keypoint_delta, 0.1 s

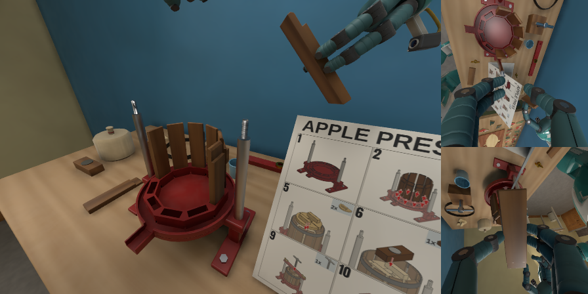R 152 -3 272, -77 63 -8, -6 -20 -98, 31, tips 0 -23 144, 12 25 146, -12 25 146. L -36 -78 245, 34 93 17, 39 -30 87, 30, tips 0 24 146, 12 -23 147, -12 -23 146. Base. Head 0 28. Camera 346, 0 47 88, 100 0 0

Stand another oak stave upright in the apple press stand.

R470510462477468483483475512t500529486i500474491m500475491 L525473484516503470479505486t500500500i500500500m500500500 B500500500
